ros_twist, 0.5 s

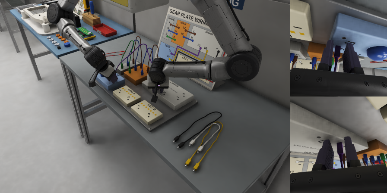R 57 -123 68, 28 34 -90, -77 63 0, 25. L -61 98 66, 46 5 -88, -11 99 0, 23. Base. Camera -530 -781 714, 48 62 -62, 78 -62 -1

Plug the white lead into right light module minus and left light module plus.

right_twist: {linear: {x: -0.104, y: -0.065, z: 0.078}, angular: {x: -0.11, y: 0.13, z: -0.20}}
right_gripper: {position: 0.025}
left_twist: {linear: {x: -0.085, y: -0.022, z: 0.068}, angular: {x: 0.00, y: 0.13, z: -0.05}}
left_gripper: {position: 0.029}
cmd_vel: {linear: {x: 0.000, y: 0.000}, angular: {z: 0.000}}
